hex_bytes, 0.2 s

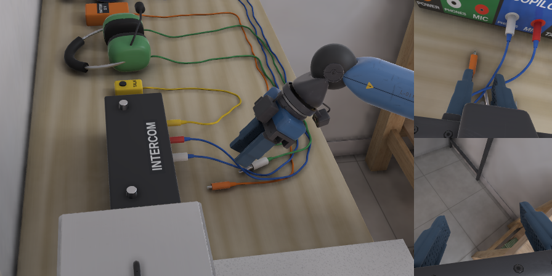R 713 645 1094, -56 67 49, 35 -35 87, 94. L 94 702 744, -62 78 -12, -20 -1 98, 28. Base. Camera 772, 3 67 74, 100 -4 0

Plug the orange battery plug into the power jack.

8008008008008008000007B47657CE800800800B3A800800800
